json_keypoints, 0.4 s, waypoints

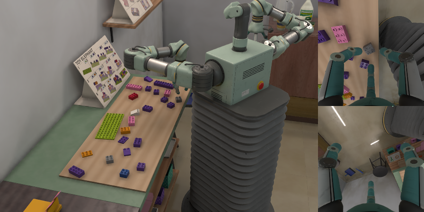R 261 -429 238, 0 0 -100, 37 93 0, 142, tips 0 -82 147, 71 41 147, -71 41 147. L 365 52 84, 0 0 -100, -49 -87 0, 50, tips 0 33 147, 28 -16 147, -29 -17 146. Base. Camera -963 1225 1056, 68 -52 -52, -62 -78 -3
{"right": {"points": [260.5, -429.2, 358.4, 230.8, -504.5, 238.3, 291.2, -354.1, 238.4], "thumb": [0.0, -81.8, 146.7], "index": [70.7, 40.8, 146.7], "middle": [-70.7, 40.8, 146.7]}, "left": {"points": [365.1, 52.4, 204.3, 348.6, 22.0, 84.2, 382.4, 82.8, 84.3], "thumb": [0.0, 32.8, 146.8], "index": [28.4, -16.2, 146.8], "middle": [-28.5, -16.6, 146.1]}, "base": [0.0, 0.0, 0.000]}

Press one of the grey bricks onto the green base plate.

{"left": {"points": [365.1, 53.0, 198.2, 348.6, 22.6, 78.2, 382.6, 83.4, 78.3], "index": [29.4, -16.5, 146.7], "middle": [-28.4, -17.2, 146.7]}, "base": [0.1, 0.1, 0.000]}
